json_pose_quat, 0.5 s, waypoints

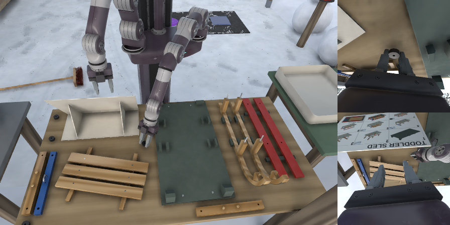R 347 -403 344, 0 0 -100, 15 99 0, 50. L 466 -274 30, 25 -34 -91, 82 58 1, 29. Base. Camera 1108 -426 994, -61 27 -74, 37 93 3
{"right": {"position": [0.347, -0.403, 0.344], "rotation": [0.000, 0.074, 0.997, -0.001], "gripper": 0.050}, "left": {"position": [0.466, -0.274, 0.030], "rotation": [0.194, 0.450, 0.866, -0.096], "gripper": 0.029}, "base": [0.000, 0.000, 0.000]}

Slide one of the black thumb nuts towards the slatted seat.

{"right": {"position": [0.347, -0.403, 0.345]}, "left": {"position": [0.470, -0.276, 0.021], "rotation": [0.196, 0.450, 0.866, -0.099], "gripper": 0.000}}
